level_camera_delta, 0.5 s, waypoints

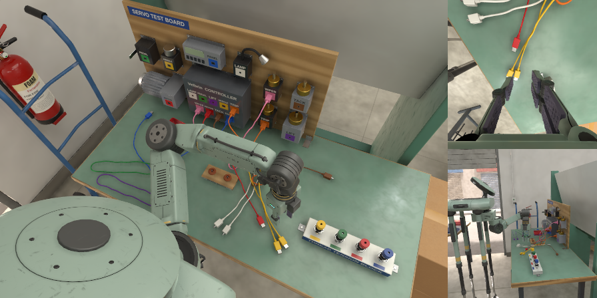R 117 874 349, 5 100 -6, 73 0 68, 35. Base. Camera 1008, -5 83 56, 100 6 0

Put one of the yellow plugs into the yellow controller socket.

R533566441500529499500
